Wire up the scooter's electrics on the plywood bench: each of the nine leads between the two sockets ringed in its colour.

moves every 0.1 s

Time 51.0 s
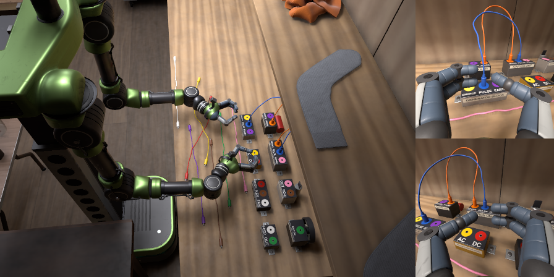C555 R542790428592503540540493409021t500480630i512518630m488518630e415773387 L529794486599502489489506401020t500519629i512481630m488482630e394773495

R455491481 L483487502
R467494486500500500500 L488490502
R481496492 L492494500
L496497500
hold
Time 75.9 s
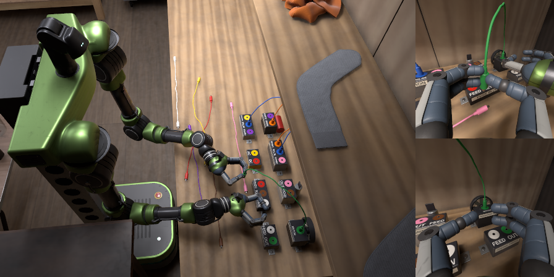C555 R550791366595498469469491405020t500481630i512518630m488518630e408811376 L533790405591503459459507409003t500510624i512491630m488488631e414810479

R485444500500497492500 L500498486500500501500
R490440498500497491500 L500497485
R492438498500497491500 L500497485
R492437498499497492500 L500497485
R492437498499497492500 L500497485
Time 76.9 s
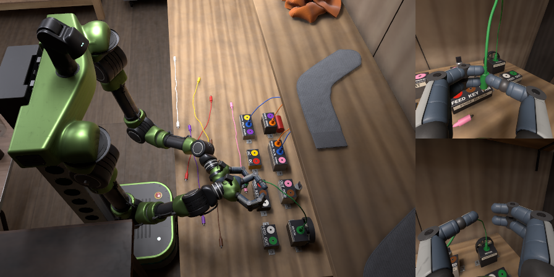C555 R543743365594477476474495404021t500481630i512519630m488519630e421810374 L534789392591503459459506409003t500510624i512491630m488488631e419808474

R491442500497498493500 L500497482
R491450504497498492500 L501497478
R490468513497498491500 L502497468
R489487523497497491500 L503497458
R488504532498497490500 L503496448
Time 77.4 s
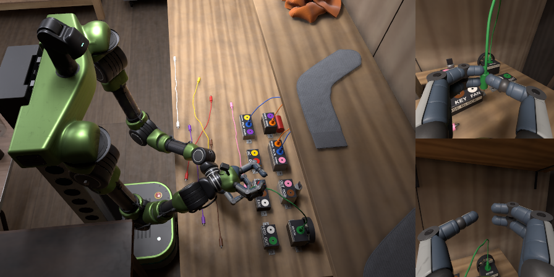C555 R540726368592466480476493403021t500481630i512519630m488519630e429809372 L535788382591503459459506409003t500510624i512491630m488488631e423807469

R488515537498497491500t500499500 L504496443
R488521539499497491500 L504497442
R488522538499498492500 L504497444
R490518531499499494500 L502497455499501499500
R492513523499500496500 L501497467
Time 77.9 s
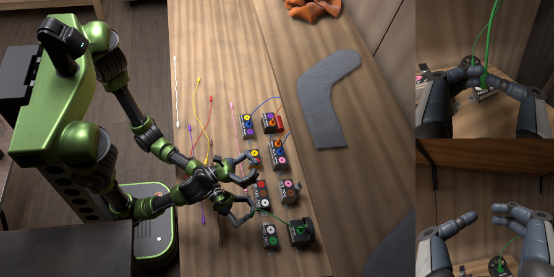C555 R536733382588456483479494402022t500480630i512519630m488519630e416811376 L537787360591503459459506409003t500510624i512491630m488488631e431801457

R495507514 L500498481
hold
hold
hold
hold
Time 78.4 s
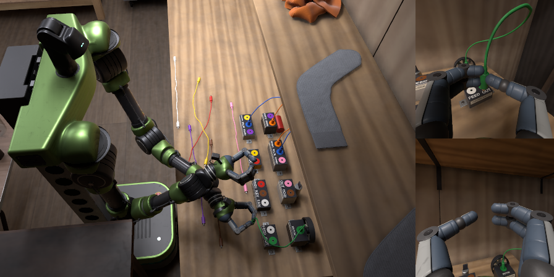C555 R535735385587454483478494403022t500480630i512519630m488519630e413811376 L538787356591502458458506409003t500510624i512491630m488488631e433799454

hold
hold
R499503501e500503500 L499502501e500503500
R499508501e500509500 L499508501e500508500
R499513501e500513500 L499512501e500513500
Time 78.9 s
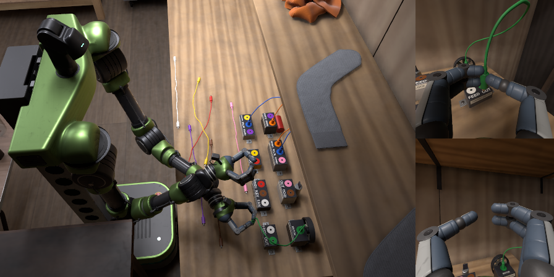C555 R535736385587454483478494403022t500480630i512519630m488519630e413812376 L538788355591502458458506409003t500510624i512491630m488488631e433800454

R499511501e501513500 L499512501e500513500
hold
hold
hold
hold
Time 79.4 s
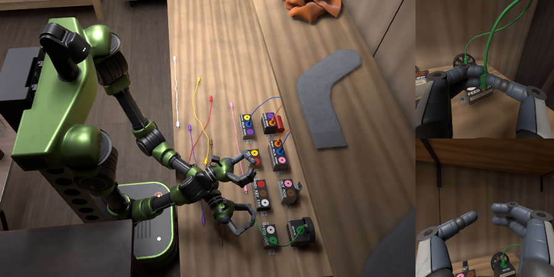C555 R535739385587454483478494403022t500480630i512519630m488519630e413815376 L538791355591502458458506409003t500510624i512491630m488488631e433803454

hold
L503501499
L509504497500501500500
L519509493500502500500
L527515489
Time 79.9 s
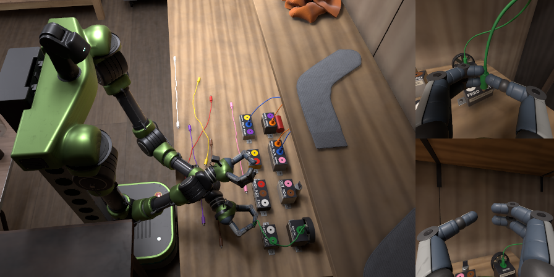C555 R535739385587454483478494403022t500480630i512519630m488519630e413815376 L540792354590502457457506410003t500510624i512491630m488488631e435802453

L534518486
L536519485
L534518485
L530516487500499500500
L523512491500498500500
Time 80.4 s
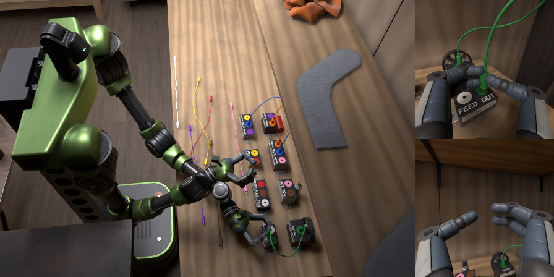C555 R535739385587454483478494403022t500480630i512519630m488519630e413815376 L553800348590502457457506410003t500510624i512491630m488488631e446793445

L516508494
L509504497
L504501499501499500500
hold
hold
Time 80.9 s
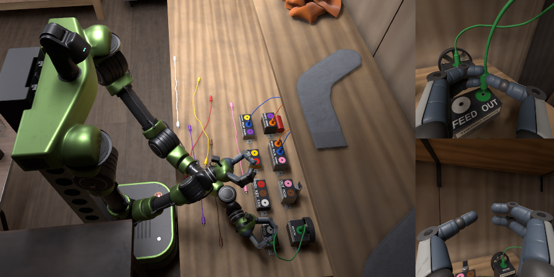C555 R535739385587454483478494403022t500480630i512519630m488519630e413815376 L558802347591502458458507409003t500510624i512491630m488488631e450788442

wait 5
L499498501
hold
hold
L500502501499500500500
L501506501
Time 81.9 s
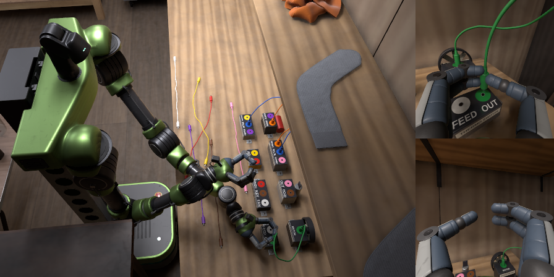C555 R535739385587454483478494403022t500480630i512519630m488519630e413815376 L558803346591502459458507409003t500510624i512491630m488488631e450788442

L501508501
L501507501499500500500
L501507501
L500507501
L500508501
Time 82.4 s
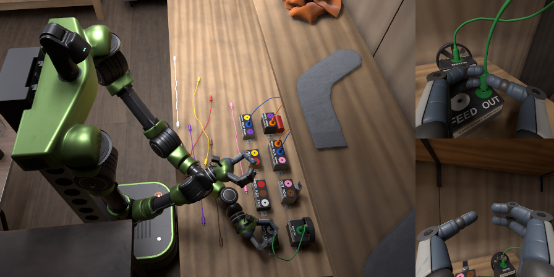C555 R535739385587454483478494403022t500480630i512519630m488519630e413815376 L559806346591502459458506409003t500510624i512491630m488488631e451786441

L498509501
L498511502
L497514502
R499500501 L496517503
L496519503
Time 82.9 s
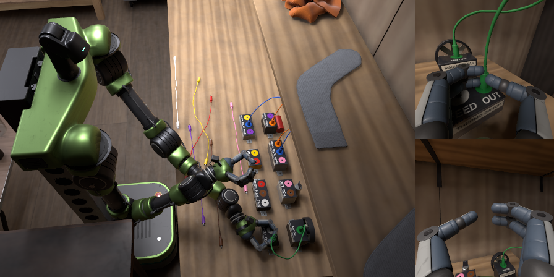C555 R535739385587454483478494403022t500480630i512519630m488519630e413815376 L559808346591501458459506409003t500509624i512491630m488488631e452785440

L496519503
L495521503
hold
hold
L496521503
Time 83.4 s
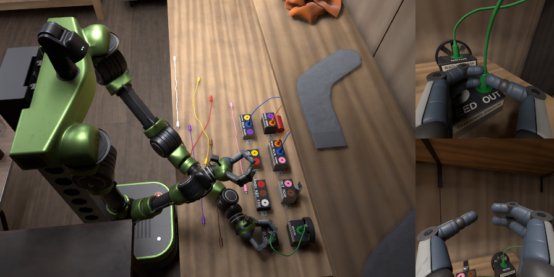C555 R534739386587454483478494403022t500480630i512519630m488519630e413815376 L559808347591499458458505409003t500509624i512490630m488488631e453783440

hold
hold
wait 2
L497514502501500502500
L498506501500500501500
L498502501
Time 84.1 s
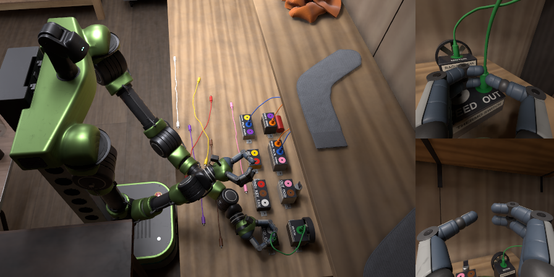C555 R534739385587454483478494403022t500480630i512519630m488519630e413815376 L559808347591500458458505409003t500509624i512491630m488488631e453784440

L498498501500500500500m500522485
L499497501t500486491i500514491m500516490
Lt500498500i500502497m500504496
Lt500508505i500493501m500495500
Lt500510506i500492501m500494500
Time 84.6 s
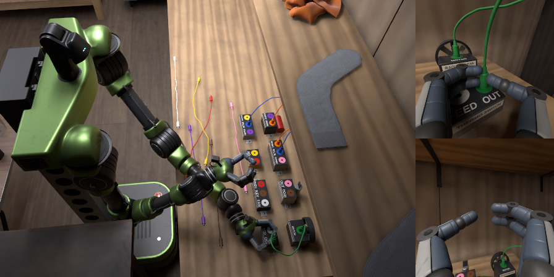C555 R535739385587454483478494403022t500480630i512519630m488519630e413815376 L559808347591500458458505409009t500513627i512487630m488486631e452785441

Lt500510505i500492501m500495500
Li500496500
L498499501t500501500i500499500m500499500
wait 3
L499498501
L498497501t500499500
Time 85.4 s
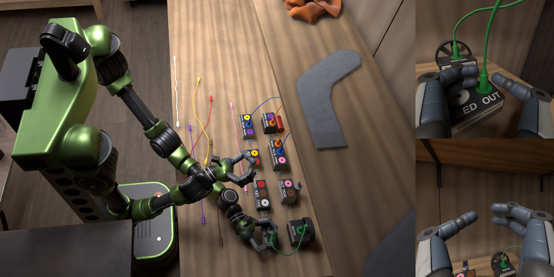C555 R535739385587454483478494403022t500480630i512519630m488519630e413815376 L559808347591500458458505409020t500519630i512482631m488482631e452785441

L497495502
L495493503
L494491504
L492491504
L488489506
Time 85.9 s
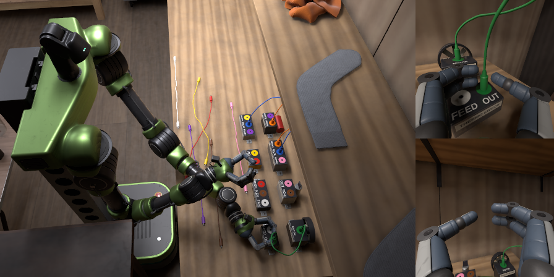C555 R535739385587454483478494403022t500480630i512519630m488519630e413815376 L557805347591500458458505409019t500518630i512482631m488482631e450788442

L484485508499501500500t500501500i500499500
L478482510
L474479512500502500500
L470477514
L468475515501501500500
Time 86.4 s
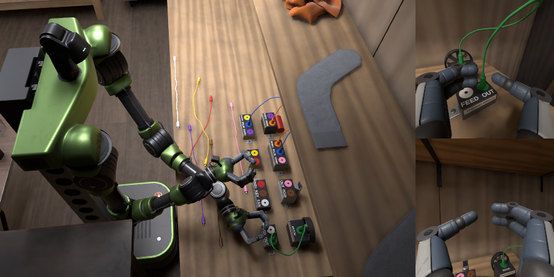C555 R535739385587454483478494403022t500480630i512519630m488519630e413815376 L548799351590500456456505410021t500519630i512481631m488482631e442796448

L468475515501500501500
R499499501 L469477514501499501500
L475481511501498501500
L481486509501497501500
hold
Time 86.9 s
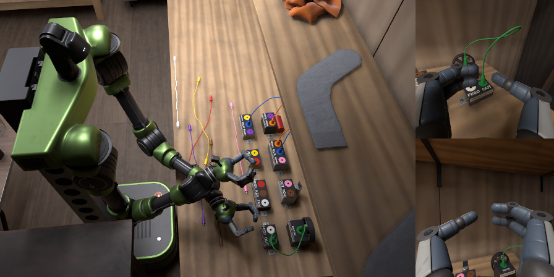C555 R535739385587454483478494403022t500480630i512519630m488519630e413815376 L538791355591502458458506410021t500519630i512481631m488482631e434803454

L494495504
L497498502
hold
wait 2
R498498501 L499498501
R499495501e501496500 L499495501e501496500
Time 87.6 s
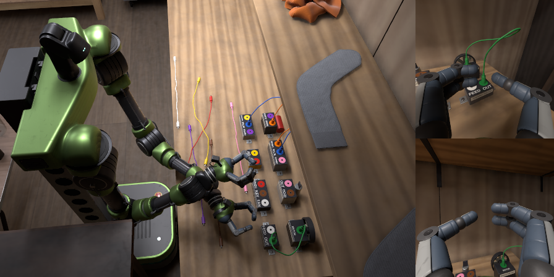C555 R535739385587454483478494403022t500480630i512519630m488519630e413815376 L538791356591503459459506409021t500519630i512481631m488482631e433803454

R499489501e501490500 L499489501e501490500
R499483501e500484500 L499483501e501483500
R498477501e500477500 L499477501e500477500
R498472501e501474500 L499471501e501473500
R498466501e504472500 L499466501e501471499
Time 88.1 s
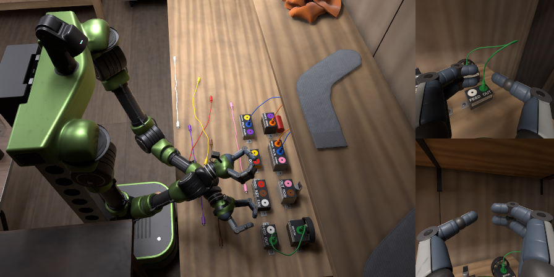C555 R535731385587454483478494403022t500480630i512519630m488519630e413809376 L538783356591503459459506409021t500519630i512481631m488482631e433797454

R499466501e505471500 L499465501e501471499
R499466501e504471500 L499466501e501471499
R499468501e502471500 L499468501e501471500
R499469501e501471500 L498469501e501471500
R499471501e500471500 L498471501e500471500
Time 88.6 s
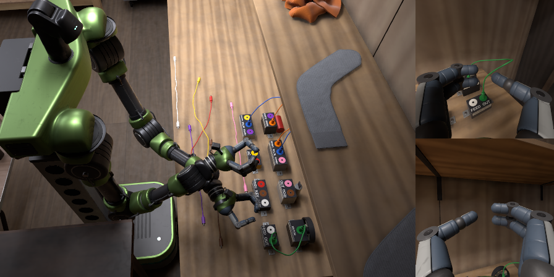C555 R535719385587454483478494403022t500480630i512519630m488519630e415798376 L538770356591503459459506409021t500519630i512481631m488482631e433786454

R499471501e500471500 L498471501e500471500
R498471501e499471500 L499471501e500471500
R498470501e500471500 L499470501e501471500
R498471501e500471500 L499471501e501471500
R499470502e501471500 L499470501e501471500
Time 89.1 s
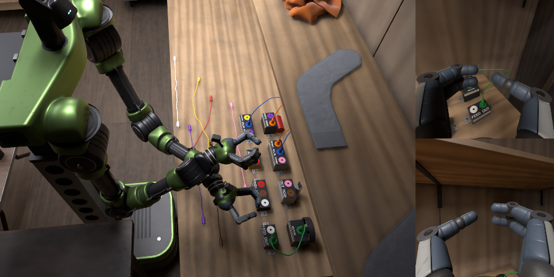C555 R535708385587454483478494403022t500480630i512519630m488519630e414786376 L538759356591503459459506409021t500519630i512481631m488482631e433775454

R499471502e500471500 L499471501e501471500
R499470502e501471500 L499470501e501471500
R498470501e501471500 L499470501e501471500
R498471501e500471500 L499471501e500471500
R498470501e500471500 L498470501e501471500
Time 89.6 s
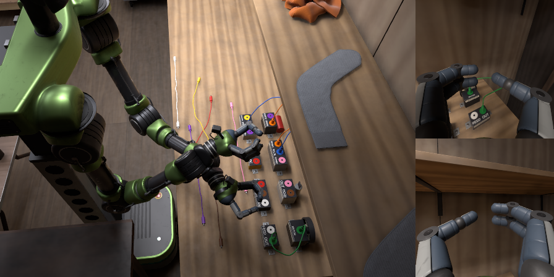C555 R535696385587454483478494403022t500480630i512519630m488519630e414775376 L538748356591503459459506409021t500519630i512481631m488482631e433763454

R499471501e500471500 L498470501e500471500
R499471501e501471500 L498470501e500471500
R499471501e500471500 L499471501e501471500
R498470501e501471500 L499470501e501471500
R498470501e500471500 L499470501e501471500
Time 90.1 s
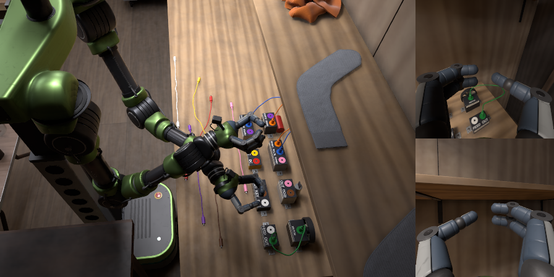C555 R535685385587454483478494403022t500480630i512519630m488519630e414764376 L538737356591503459459506409021t500519630i512481631m488482631e433752454

R498472501e499471500 L499472501e500471500
R499476501e497471500 L498475501e500471500
R499481502e496475500 L498481501e500475501
R499487502e497483500 L498487501e500483500
hold
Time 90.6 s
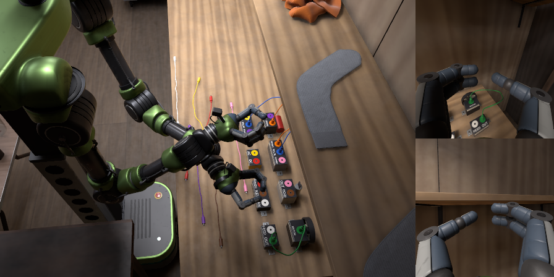C555 R535678385587454483478494403022t500480630i512519630m488519630e413754376 L538729356591503459459506409021t500519630i512481631m488482631e433742454

R498496501
hold
hold
R497502503499498501500 L496500508502499498500
R495509505498497503500 L493505518505498496500
R491520509495495507500 L487513535512497493500
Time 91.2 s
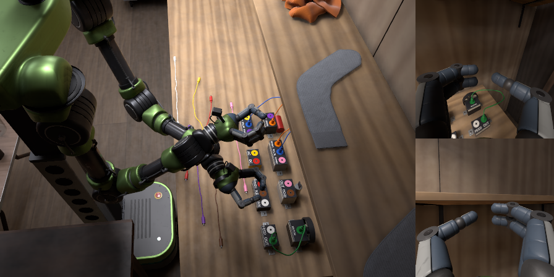C555 R535678385588455485480493402022t500480630i512519630m488519630e412753376 L537729357591502459459508409021t500519630i512481631m488482631e432742455

R487530513493493511500 L481519551518495491500
R484539517491491514500 L477525565523494490500
R482544519490489516500 L474527573525493490500
R481546519489488517500 L473529576527493490500
R482547519489488517500 L473530578528493491500
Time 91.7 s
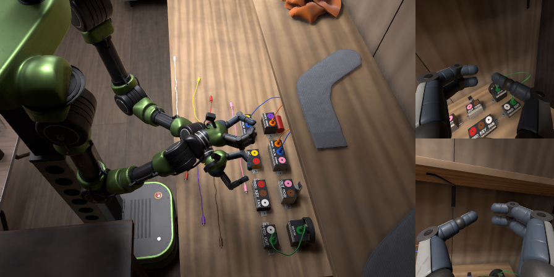C555 R530693391596471500494480402022t500480630i512519630m488519630e402753376 L529739381594501466469539413021t500519630i512481631m488482631e418750470

R482548518488489517500 L473530578529494493500
R483548519488489517500 L473530578529494495500
R483548519488489518500 L472530578528494497500
R483547519488489518500 L472530578528494499500
R482548519487489518500 L472530578528495501500
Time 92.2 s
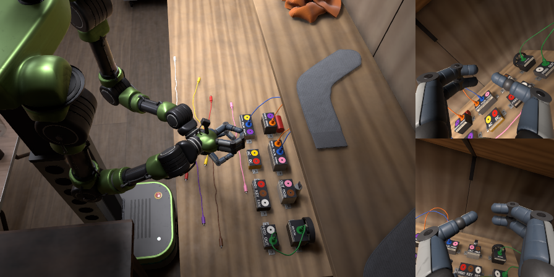C555 R523713399598495517515466407022t500480630i512519630m488519630e396752376 L519751411596506474478571433021t500519630i512481631m488482631e400753486

R482548519487489518500 L472530578527496502500
R483548519487489518500 L473530578527496504500
R483547519487490518500 L473530577526496506500
R483547519486490518500 L473530577525497508500
R483547519486490518500 L473530577524497510500
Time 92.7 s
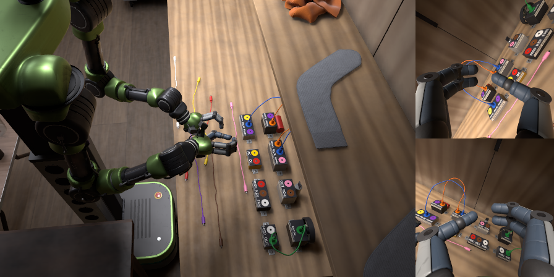C555 R518730406594519529534457416022t500480630i512519630m488519630e395752376 L510762439597517482477588458021t500519630i512481631m488482631e382751494

R484547519486490518500 L472530577523497512500
R484548519486491518500 L472530577522497513500
R484548519485491517500 L473530576520497515500
R484548520485491517500 L474530577519497516500
R484548520485491517500 L474530576517497518500
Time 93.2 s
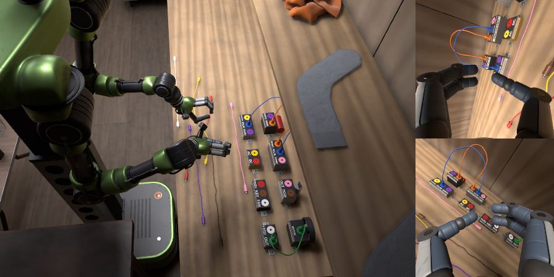C555 R511752415581549534557453432022t500480630i512519630m488519630e398752374 L499775472592538494462591486021t500519630i512481631m488482631e369748490

R484547520484491517500 L474530576515498519500
R484547519484491516500 L474530575513498520500
R485546519484492516500 L474529575512497520500
R485547519484492516500 L475529575510497521500
R485547520483492516500 L475529575508497522500
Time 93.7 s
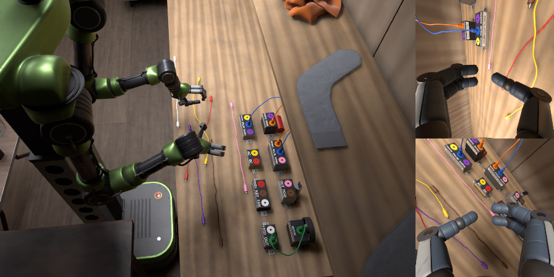C555 R505771422564571529574455450022t500480630i512519630m488519630e404753374 L489787502580560505440580501021t500519630i512481631m488482631e371748479

R484547520483492515500 L476529576506497523500
R484547521482492515500 L475530577504496523500
R484548521482492515500 L475530577502496523500
R484548521481492514500 L475530578500495523500
R484549521481493514500 L475530578498495523500
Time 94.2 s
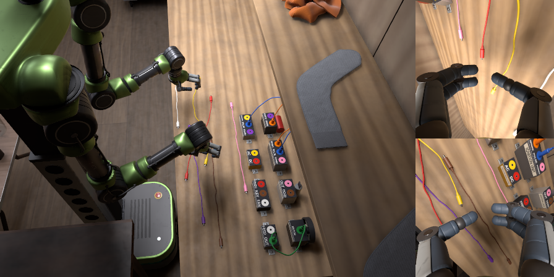C555 R499791430545588516587461468022t500480630i512519630m488519630e414753377 L479799531558580512419558502021t500519630i512481631m488482631e388752478

R484548521481493513500 L475530579497494523500
R485547520481493513500 L476529577495494523500
R485543519482494512500 L477526572494494521500
R487535515485495509500 L481521558494495517500
R490525511489496506500 L486515543495496512500
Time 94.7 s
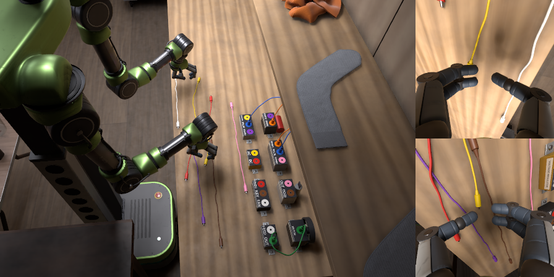C555 R493809437529596496594471485022t500480630i512519630m488519630e424751386 L470811560532594509406533493021t500519630i512481631m488482631e408752494

R493514505 L491508525
R496507502
R498502499
hold
hold
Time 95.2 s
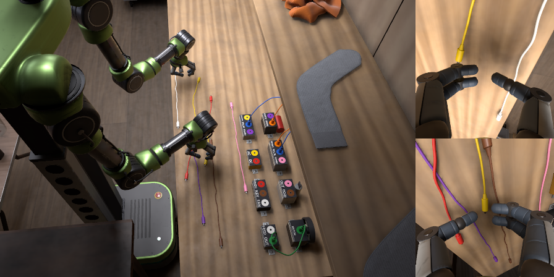C555 R491813439527596491595472489022t500480630i512519630m488519630e426751388 L468813566526596507404527490021t500519630i512481631m488482631e412751499

hold
hold
hold
L500499498
R499500498 L500499497
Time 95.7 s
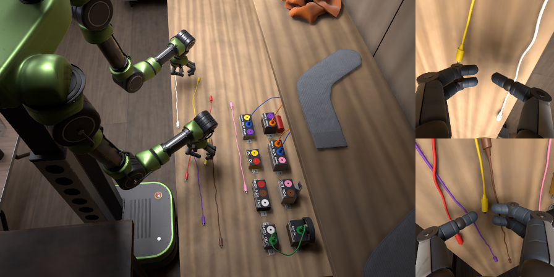C555 R492813439527596491595473489022t500480630i512519630m488519630e426751388 L468813566526596507404527490021t500519630i512481631m488482631e412751499

hold
R500500498
hold
hold
hold
L505499499500504500500
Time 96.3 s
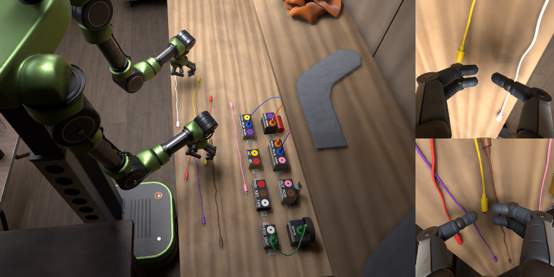C555 R492813439527596491595473489022t500480630i512519630m488519630e426751388 L468813566526596507404527490021t500519630i512481631m488482631e412751499

L513499499501509500500
L526498500501517500500
L535498499501523500500
L536498500501524501500
L529498499500520501500
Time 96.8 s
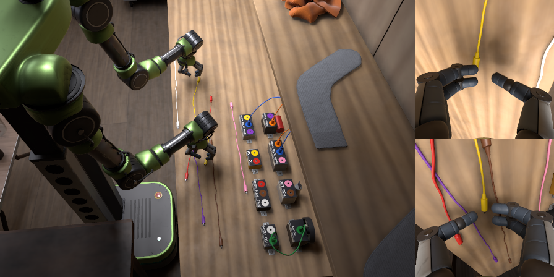C555 R492813439527596491595473489022t500480630i512519630m488519630e426751388 L479813566527596502404526514021t500519630i512481631m488482631e417750502

L518498499500513500500
hold
hold
hold
hold
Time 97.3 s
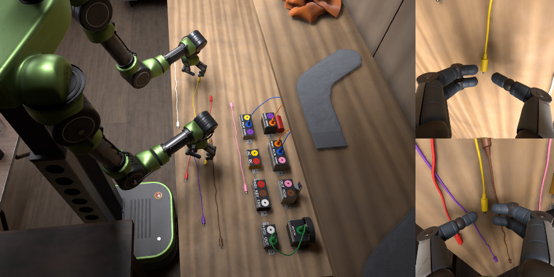C555 R492813439527596491595472489022t500480630i512519630m488519630e426751388 L482813566527596499406527521021t500519630i512481631m488482631e420749504

hold
R502505500501502507500t500502499i500499500m500499500 L502505497502500506500
R504509501502504513500t500506497i500496498m500496498 L504511494503499512500
R505513501503505516500t500503499i500498500m500498500 L506516492504500516500
R505515501503504515500t500507497i500495498m500495498 L507518493504499516500
